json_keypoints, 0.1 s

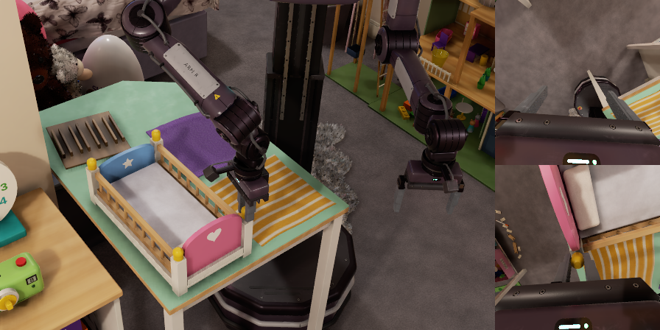R 453 -136 880, 0 0 -100, -88 -47 0, 22. L 450 265 908, 0 -1 -100, 0 -100 1, 110. Base. Camera 1531 -169 1964, -75 2 -66, 0 100 4
{"right": {"points": [453.2, -136.7, 1000.0, 472.0, -126.5, 880.0, 434.9, -146.3, 879.9]}, "left": {"points": [450.3, 265.8, 1028.4, 449.9, 199.6, 909.1, 450.2, 329.6, 907.8]}, "base": [0.0, 0.0, 0.000]}

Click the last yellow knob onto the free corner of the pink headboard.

{"right": {"points": [453.2, -136.9, 993.9, 462.6, -131.9, 874.0, 444.9, -141.3, 873.9]}, "left": {"points": [450.0, 265.9, 1028.5, 449.7, 199.8, 909.1, 450.0, 329.8, 907.9]}, "base": [0.0, 0.1, 0.000]}
